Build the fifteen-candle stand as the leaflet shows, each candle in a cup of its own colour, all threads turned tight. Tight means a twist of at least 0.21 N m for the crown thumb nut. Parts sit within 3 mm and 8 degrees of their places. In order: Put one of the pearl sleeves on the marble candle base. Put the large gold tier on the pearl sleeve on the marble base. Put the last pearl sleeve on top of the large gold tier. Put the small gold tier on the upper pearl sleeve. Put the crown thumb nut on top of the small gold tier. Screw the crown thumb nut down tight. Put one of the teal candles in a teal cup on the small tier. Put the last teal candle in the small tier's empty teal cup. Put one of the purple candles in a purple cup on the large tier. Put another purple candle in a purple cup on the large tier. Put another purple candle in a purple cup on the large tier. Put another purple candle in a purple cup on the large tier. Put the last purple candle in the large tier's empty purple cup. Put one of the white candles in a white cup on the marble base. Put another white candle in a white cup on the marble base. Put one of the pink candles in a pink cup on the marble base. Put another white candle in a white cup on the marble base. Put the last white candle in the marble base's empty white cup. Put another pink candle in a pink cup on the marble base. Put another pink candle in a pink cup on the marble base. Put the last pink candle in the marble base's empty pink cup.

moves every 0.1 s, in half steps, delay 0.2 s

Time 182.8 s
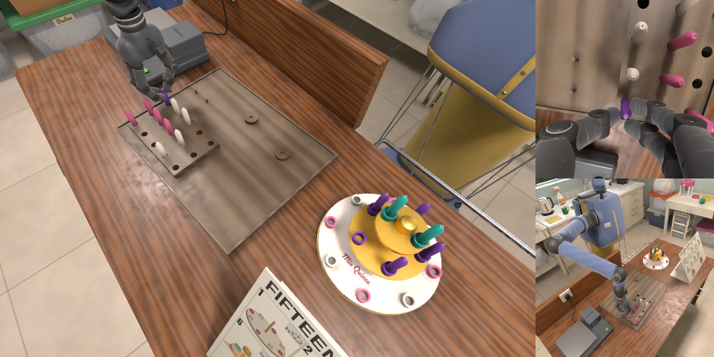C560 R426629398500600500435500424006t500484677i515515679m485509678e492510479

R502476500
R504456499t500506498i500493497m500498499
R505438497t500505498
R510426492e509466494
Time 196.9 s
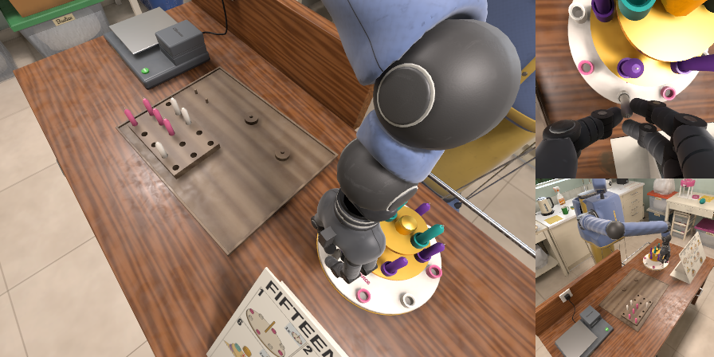C560 R530625283505600495550493414003t500486677i515516679m485507677e501508388

R502500500
hold
hold
Rt500504499i500494498
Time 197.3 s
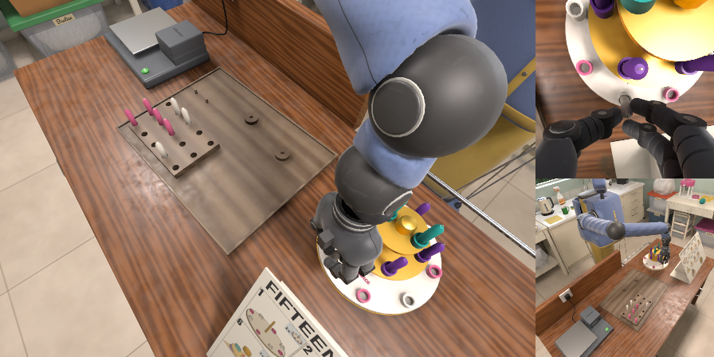C560 R530626283505600495550493414003t500486677i515516679m485507677e501508388

R504498499t500501499i500498499
Rt500499500i500501500m500501500
Rt500498500i500502500m500503500
Rt500497500i500503500m500504500
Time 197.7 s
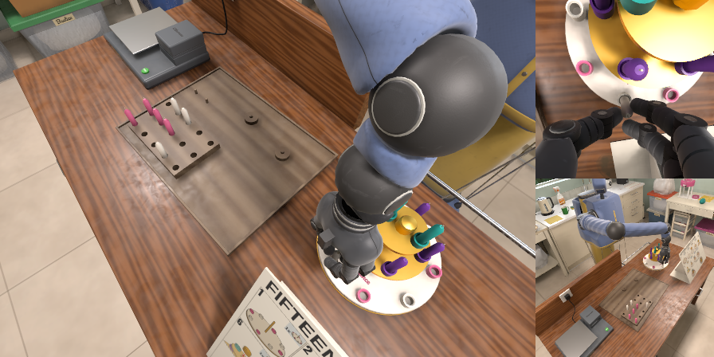C560 R530626283505600495550493414004t500486677i515517679m485507677e501508388

R502496500t500495500i500504500m500505500
R502492500t500492500i500507500m500511501
R502484500i500503499m500510501
R500466500m500508501
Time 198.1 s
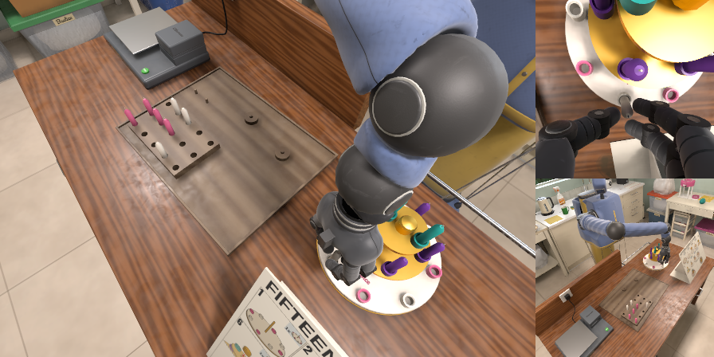C560 R530626283505600495550493414015t500480677i515521679m485514677e501508388

R495446503500498500500
R479430517500492500500
R457424530500486502500e501448541
R436444543500480502500e495456550
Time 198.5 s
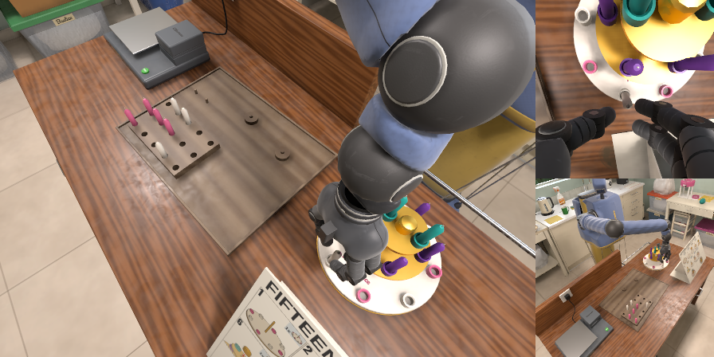C560 R528616284505600495552493415023t500476677i515522678m485522678e502502392

R421472552500476502500e488476556
R414496558502472502500e482492557
R412506558500472502500e483498553
R412510558501472504500e485498551
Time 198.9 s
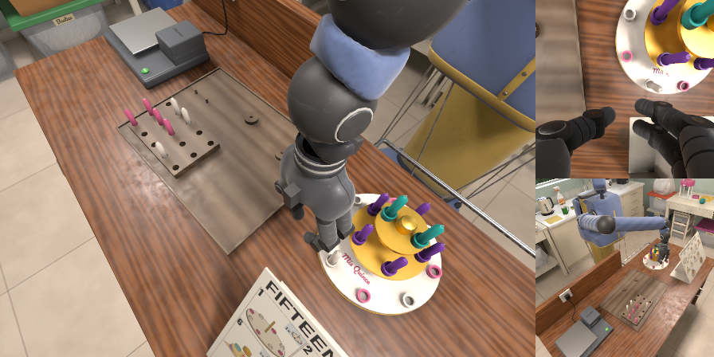C560 R512609296504600496567494426023t500476677i515522678m485522678e499495405

R415508560501472504500e486498550
R415508560501472504500e490496545
R412510558501472504500
R412510558501472504500
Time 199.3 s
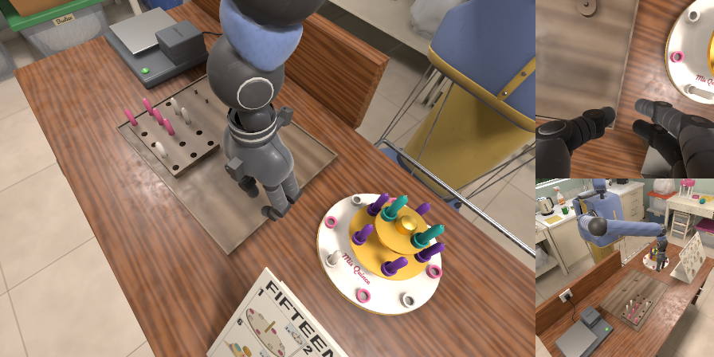C560 R492611309503600497581495442023t500476677i515522678m485522678e496494416

R412510558500472502500
R412508558500472502500e495500532
R414508558503472503500
R414506558501472504500
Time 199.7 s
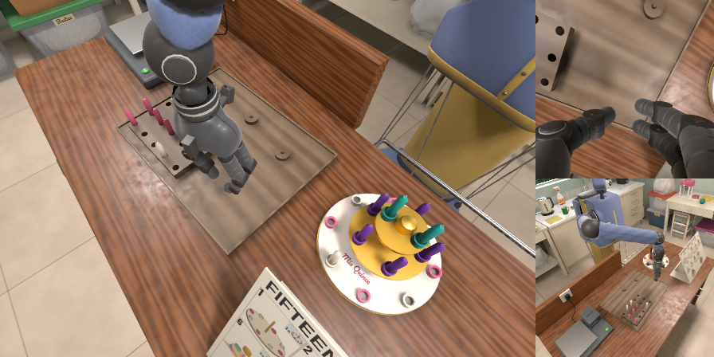C560 R472614322503600497592496460023t500476677i515522678m485522678e495494426

R413510560501472504500
R413510560501472504500
R414510558501472504500e488524519
R414508558501472504500e485530518
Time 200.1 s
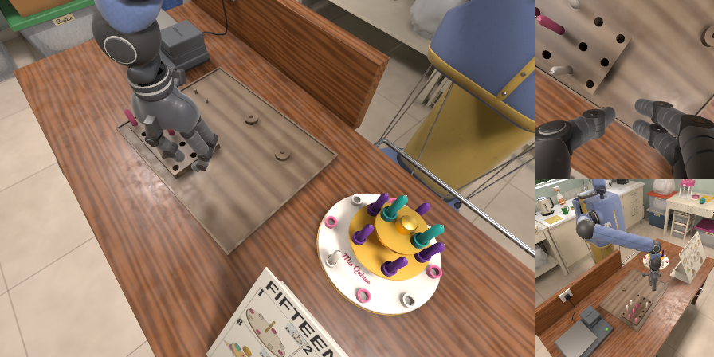C560 R453616335502600499598498481023t500476677i515522678m485522678e494494432

R420508555501474504500
R438504542501480504500
R459502529503486503500
R480498513502492502500
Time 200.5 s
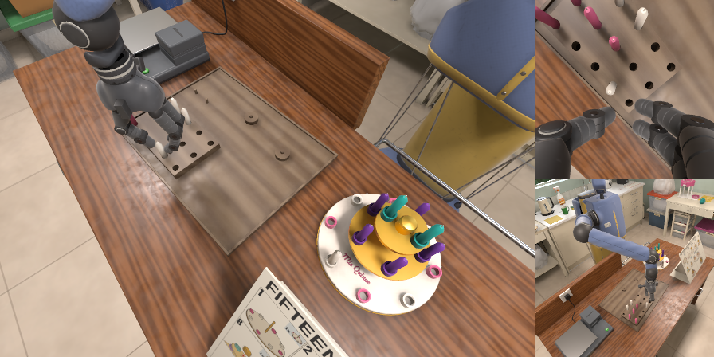C560 R436619347501600499600499500023t500476677i515522678m485522678e492498436

hold
hold
hold
R502520502e490532502
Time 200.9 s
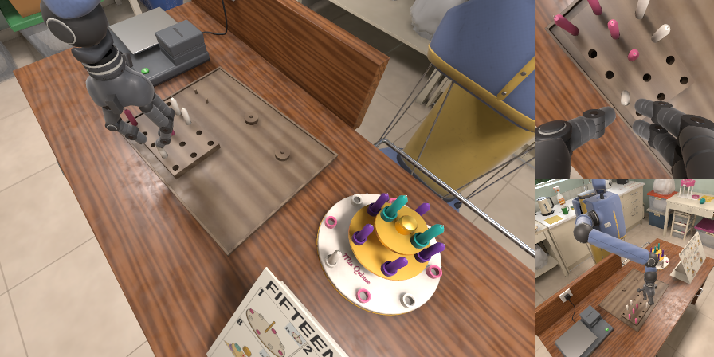C560 R433619348500600500600500504023t500476677i515522678m485522678e492498435

R500542502t500505500i500496500m500496500e483554506
R501548504t500506500i500495500m500495500e484552501
R502534500t500506500i500495500m500495500e491534496
R503518497t500506500i500495500m500495500e497518495
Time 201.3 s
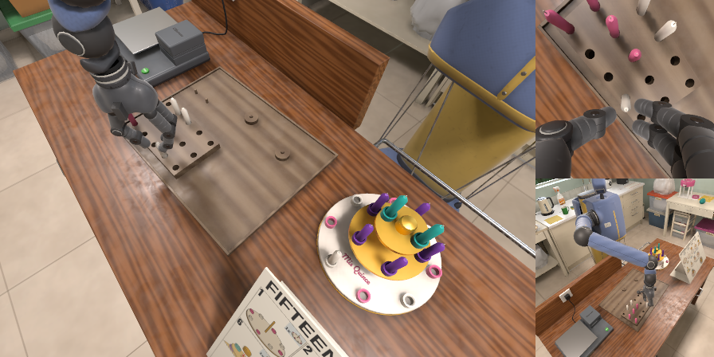C560 R432626349500600500600500503017t500480677i515520678m485519678e489505437

Rt500506500i500495500m500495500e497510497
Rt500506500i500495500m500495500
Rt500501499i500500499m500495500
Ri500500499m500495500
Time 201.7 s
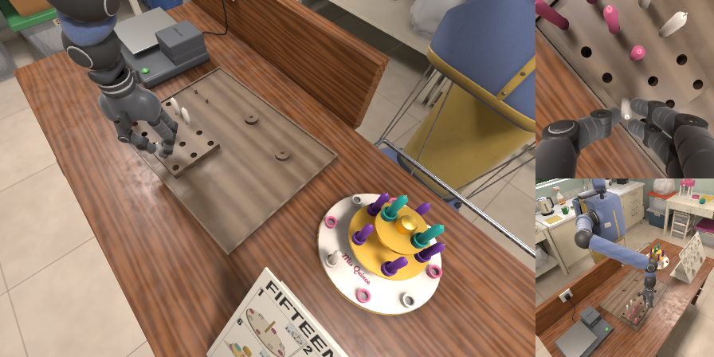C560 R432629349500600500600500503006t500486678i515516679m485513678e489506436

Rt500503499i500497499m500498500
Rt500506498i500495499m500499499
R504494499t500509497i500493498m500498498
R504478499i500492497
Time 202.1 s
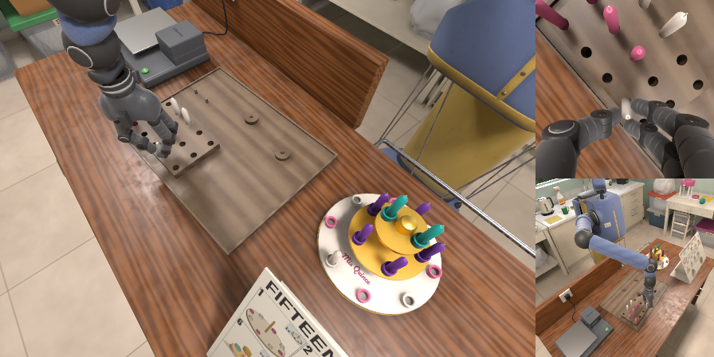C560 R432629349500600500600500503004t500487677i515517679m485509678e489506436

R504458499t500506498
R505440497
R512430491
R533424481500498500500
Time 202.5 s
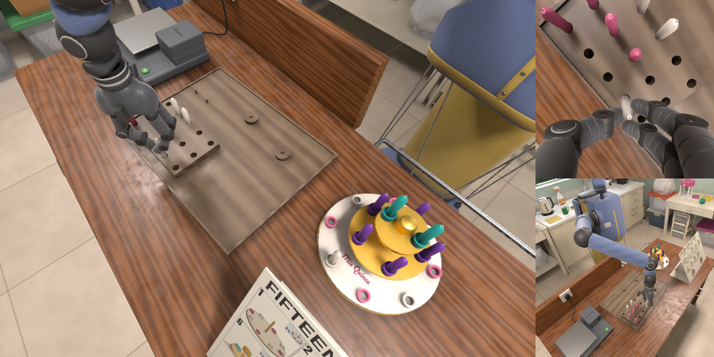C560 R433622349500600500600500503001t500488677i515517679m485508676e490503437

R552424466500494500500
R570432456502492500500e515462476
R581446447502492500500e516466470
R584460445502492498500e513476466
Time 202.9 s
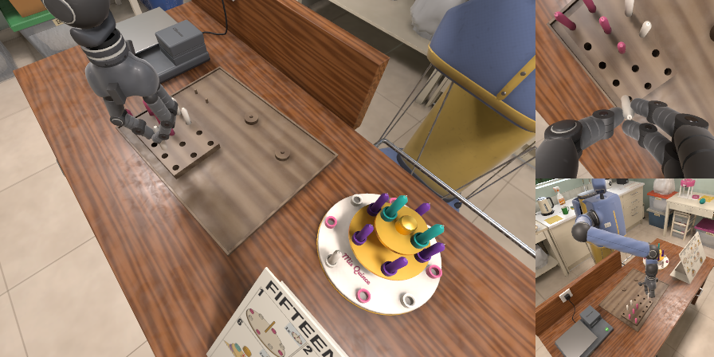C560 R443607342500600500600500507001t500488677i515517679m485508676e493493436

R586468444502492498500e511484465
R588474444502492498500e510486463
R588480444502490498500e510490461
R589482441500490498500e511492457
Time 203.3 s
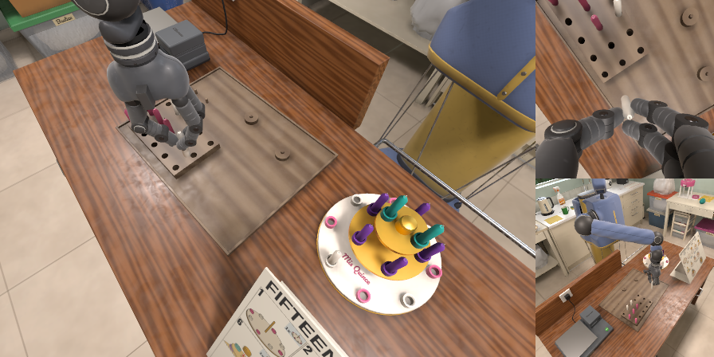C560 R461600330500600501599500513001t500488677i515517679m485508676e497488430

R589484441500492498500e520476451
R590482443502490498500e529462445
R590482443502490498500e527472445
R590484443500492498500e519488449
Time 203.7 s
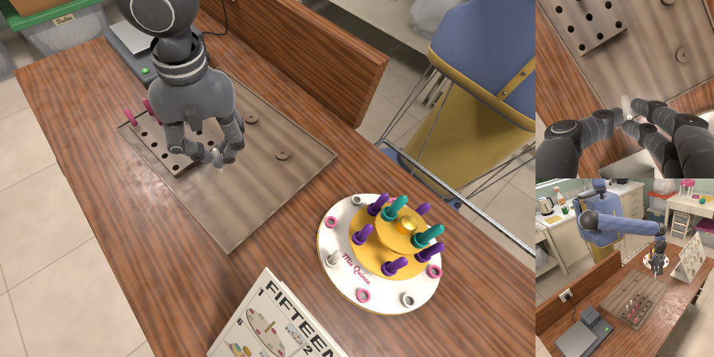C560 R480596317501600502598499520001t500488677i515517679m485508676e501481420

R590484443500492498500
R589484441500490498500
R589486441500490498500
R591484441502492498500
